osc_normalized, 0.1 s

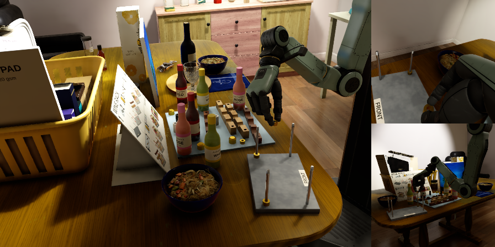R 530 42 169, -7 35 -93, 98 22 1, 5, tips 20 38 149, 21 71 151, 8 53 79, -13 50 70. Base. Camera 1178 747 666, -39 -79 -47, -88 47 -6

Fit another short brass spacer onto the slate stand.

[0.000, 0.000, 0.000, 0.000, 0.000, 0.000, 1.00, 0.000, 0.000, 0.000, 0.000, 0.000, 0.000, 0.000, 0.000, 0.000, 0.000, 0.000, 0.000, 0.000, 0.000, 0.000]
